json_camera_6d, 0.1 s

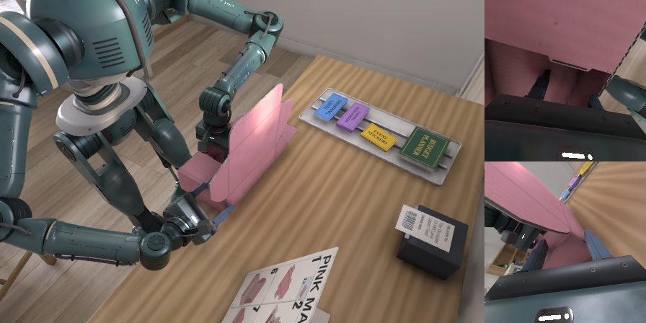R -56 84 826, 58 -48 66, 59 81 6, 70. L -69 -7 982, -1 67 75, -84 -40 35, 53. Base. Camera 744, 0 -66 -75
{"right": {"position": [-0.056, 0.084, 0.826], "rotation": [0.562, -0.355, -0.747, 0.590, 0.805, 0.061], "gripper": 0.070}, "left": {"position": [-0.069, -0.007, 0.982], "rotation": [-0.536, 0.628, -0.564, -0.844, -0.403, 0.354], "gripper": 0.053}, "base": [0.000, 0.000, 0.000]}

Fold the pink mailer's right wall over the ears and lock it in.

{"right": {"position": [-0.058, 0.088, 0.829], "rotation": [0.608, -0.366, -0.705, 0.482, 0.875, -0.038], "gripper": 0.075}, "left": {"position": [-0.067, -0.003, 0.991], "rotation": [-0.529, 0.637, -0.561, -0.848, -0.415, 0.328], "gripper": 0.054}, "base": [0.000, 0.000, 0.000]}
